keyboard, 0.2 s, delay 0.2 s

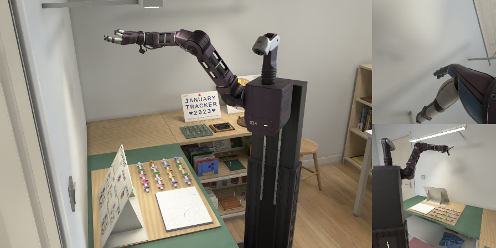R -347 220 1598, -91 -34 21, -27 14 -95, 81, tips 13 -11 103, 20 89 104, 5 90 105, -9 33 56, -18 33 50. Base. Camera 1819, -1 39 92, 100 3 0

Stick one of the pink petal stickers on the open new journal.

> d5 r3 s17 q3 l1
